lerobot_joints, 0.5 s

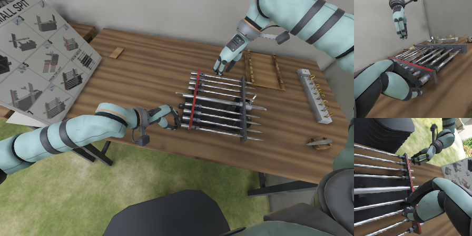R joints 76 78 -52 95 148 -102 -39, 504 -290 169, 12 -17 -98, -24 95 -19, 14, tips 12 26 105, 17 53 105, 4 53 106. L joints 62 38 -61 121 61 -49 68, 387 -94 78, -24 -52 -82, -68 69 -24, 3, tips 13 -32 105, 18 -47 106, 3 -47 105. Torso joints 184. Base. Camera 173 -21 487, 50 -17 -85, -25 -97 5
{"right_j1.pos": 76.1, "right_j2.pos": 78.5, "right_j3.pos": -51.5, "right_j4.pos": 94.7, "right_j5.pos": 148.4, "right_j6.pos": -102.3, "right_j7.pos": -39.3, "right_grip.pos": 18, "right_thumb_x.pos": 12.3, "right_thumb_y.pos": 25.8, "right_thumb_z.pos": 104.5, "right_index_x.pos": 17.3, "right_index_y.pos": 52.6, "right_index_z.pos": 105.5, "right_middle_x.pos": 3.7, "right_middle_y.pos": 52.7, "right_middle_z.pos": 105.7, "left_j1.pos": 62.4, "left_j2.pos": 38.1, "left_j3.pos": -61.2, "left_j4.pos": 120.5, "left_j5.pos": 60.9, "left_j6.pos": -49.1, "left_j7.pos": 67.6, "left_grip.pos": 4, "left_thumb_x.pos": 12.8, "left_thumb_y.pos": -31.7, "left_thumb_z.pos": 104.7, "left_index_x.pos": 17.9, "left_index_y.pos": -47.1, "left_index_z.pos": 105.7, "left_middle_x.pos": 3.4, "left_middle_y.pos": -47.5, "left_middle_z.pos": 105.1, "t1.pos": 184.4, "forward.pos": 0.0, "left.pos": 0.0, "turn_left.pos": 0.0}

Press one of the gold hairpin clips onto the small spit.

{"right_j1.pos": 76.1, "right_j2.pos": 78.4, "right_j3.pos": -51.5, "right_j4.pos": 94.6, "right_j5.pos": 148.4, "right_j6.pos": -102.3, "right_j7.pos": -39.3, "right_grip.pos": 17, "right_thumb_x.pos": 12.2, "right_thumb_y.pos": 26.0, "right_thumb_z.pos": 104.5, "right_index_x.pos": 17.3, "right_index_y.pos": 52.4, "right_index_z.pos": 105.5, "right_middle_x.pos": 3.7, "right_middle_y.pos": 52.5, "right_middle_z.pos": 105.8, "left_j1.pos": 65.8, "left_j2.pos": 40.8, "left_j3.pos": -59.6, "left_j4.pos": 122.4, "left_j5.pos": 65.6, "left_j6.pos": -50.2, "left_j7.pos": 68.7, "left_grip.pos": 4, "left_thumb_x.pos": 13.6, "left_thumb_y.pos": -31.7, "left_thumb_z.pos": 104.6, "left_index_x.pos": 18.3, "left_index_y.pos": -48.1, "left_index_z.pos": 106.3, "left_middle_x.pos": 3.3, "left_middle_y.pos": -46.8, "left_middle_z.pos": 105.5, "t1.pos": 184.4, "forward.pos": -0.1, "left.pos": 0.0, "turn_left.pos": 0.0}
